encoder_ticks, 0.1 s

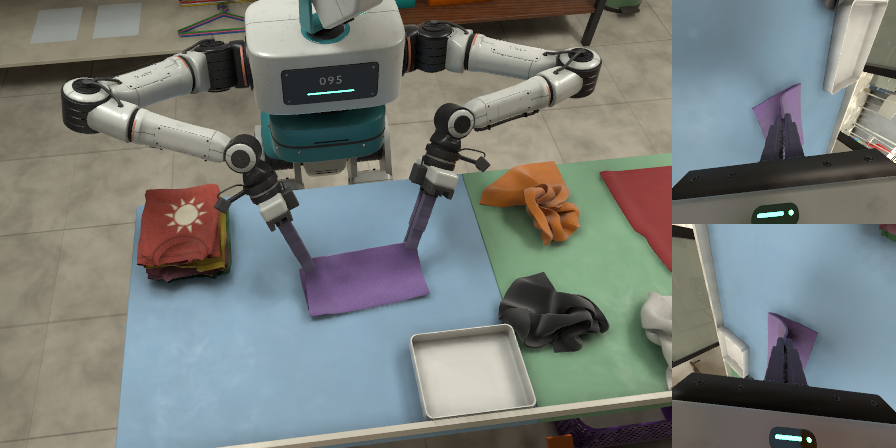R joints 117 49 -114 128 -107 49 -13, 477 -90 65, 50 38 -78, -82 -6 -56, 3. L joints 101 61 -96 136 -113 59 -10, 452 125 66, 54 -37 -76, 83 7 56, 4. Torso joints 210. Base. Camera 1165 -114 1115, -60 7 -80, 13 99 -1
3382,2608,754,3501,828,2600,1900,3,3195,2748,961,3596,765,2720,1934,4,210,0,0,2048

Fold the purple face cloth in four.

3343,2630,739,3553,687,2594,1975,0,3154,2753,941,3648,637,2726,2004,6,210,0,0,2048
